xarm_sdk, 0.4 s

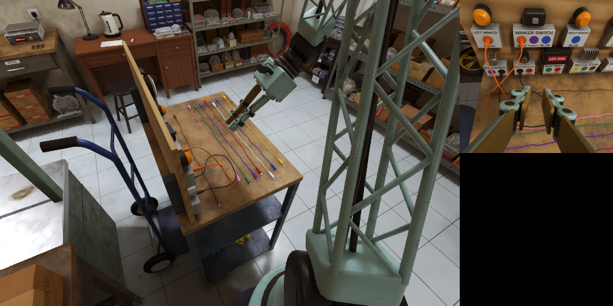R 601 -123 1091, 13 68 -72, 98 -20 -2, 24. Camera 51 173 1585, 61 -31 -73, -46 -89 0
arm.set_servo_cartesian([601.0, -123.4, 1091.2, -178.2, -44.1, 77.0])
arm.set_gripper_position(114)

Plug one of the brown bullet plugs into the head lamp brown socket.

arm.set_servo_cartesian([702.7, -123.0, 1057.6, -180.0, -39.2, 61.4])
